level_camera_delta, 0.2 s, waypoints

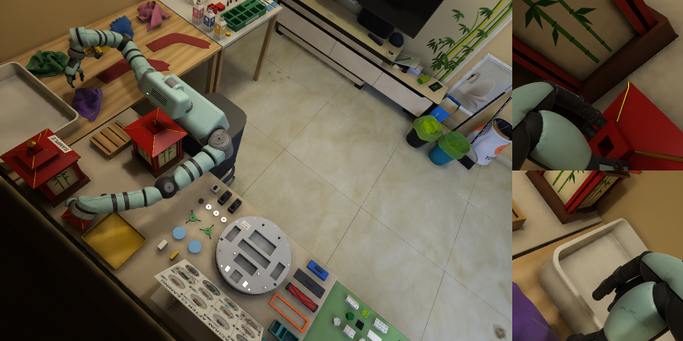R -575 1147 1028, 0 100 0, -44 0 -90, 27, tips 13 12 104, 13 67 105, 5 37 62. L -449 1274 469, 0 100 1, 90 0 -43, 32, tips 14 -15 106, 18 -60 106, 2 -60 107. Base. Camera 1320, 19 85 50, 98 -22 0

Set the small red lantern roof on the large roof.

R500500500500500500501t500500500i500500500m499500500 L508480508500502500485t498492496i500508498m500506499 B500500500
